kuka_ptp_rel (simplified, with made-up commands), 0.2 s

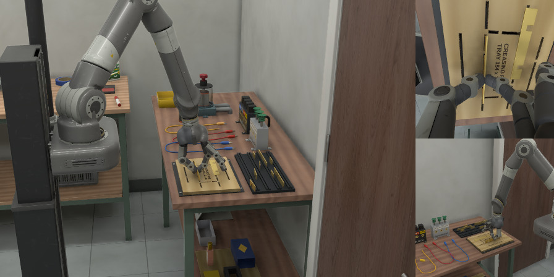R joints -42 36 -13 127 16 14 12, 453 209 32, 13 0 -99, 99 -5 13, 0, tips 0 -11 175, 30 101 174, 0 8 177, -30 95 176. Torso joints 805. Base. Camera 113 -1625 911, 19 91 -38, 98 -20 1

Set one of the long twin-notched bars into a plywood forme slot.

PTP_REL {A1 0.33, A2 0.57, A3 0.38, A4 -0.18, A5 0.27, A6 -0.52, A7 0.00}
GRIP(0.4)
